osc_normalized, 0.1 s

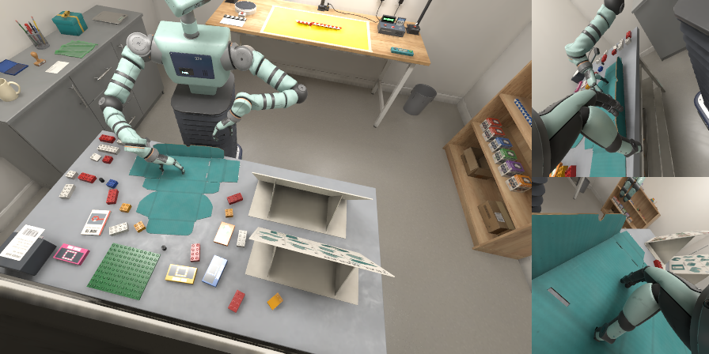R 520 -54 813, 1 2 -100, 0 100 2, 81, tips 13 -8 103, 18 89 104, 3 90 105. L 351 167 894, 0 0 -100, -46 89 0, 58, tips 13 -4 105, 18 -74 105, 4 -74 105. Base. Camera 1166 348 1741, -57 3 -82, -5 100 7

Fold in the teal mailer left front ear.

[0.000, 0.000, 0.000, 0.000, 0.000, 0.000, -0.73, 0.000, 0.000, 0.000, 0.000, 0.000, 0.000, 0.000, 0.000, 0.000, 0.000, 0.000, 0.000, 0.000, 0.000, 0.000, -0.44, 0.000, 0.000, 0.000, 0.000, 0.000, 0.000, 0.000, 0.000, 0.000, 0.000, 0.000, 0.000]
